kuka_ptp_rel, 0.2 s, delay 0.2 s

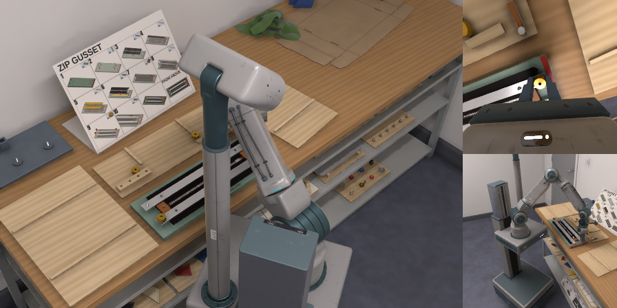R joints -63 40 -41 109 37 44 137, 471 265 44, 1 1 -100, 70 -71 0, 25. Torso joints 473. Base. Camera -816 -141 1379, 65 23 -72, 34 -94 0

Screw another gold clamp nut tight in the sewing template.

PTP_REL {A1 0.04, A2 0.13, A3 -0.04, A4 -0.20, A5 -0.08, A6 0.32, A7 0.16}
GRIP(14.9)
